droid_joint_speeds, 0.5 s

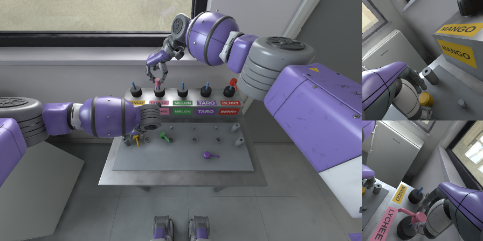R joints 109 1 -89 39 116 -58 -52, 623 103 193, 1 5 -100, 17 98 5, 19, tips 16 30 124, 23 65 125, 5 63 125, -10 43 56. L joints 92 36 -102 106 47 -108 156, 433 209 31, 1 5 -100, -18 -98 -5, 38, tips 15 -20 125, 23 -73 125, 6 -73 125, -10 -40 66. Torso joints 435. Base. Head 0 55. Camera 157 0 547, 57 0 -82, 0 -100 0

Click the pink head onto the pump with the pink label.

[0.00, -0.01, 0.01, -0.01, 0.01, -0.01, -0.02, 0.93, -0.005, -0.057, 0.022, 0.004, 0.031, 0.010, 0.000, 0.026, 0.011, 0.000, 0.000, 0.000, 0.00, 0.00, 0.00, 0.00, 0.00, 0.00, 0.00, 0.71, 0.000, -0.009, 0.000, 0.000, 0.006, 0.002, 0.000, 0.009, -0.001, 0.000, 0.000, 0.000, 0.000, 0.000, 0.000, 0.000, 0.00, 0.00]
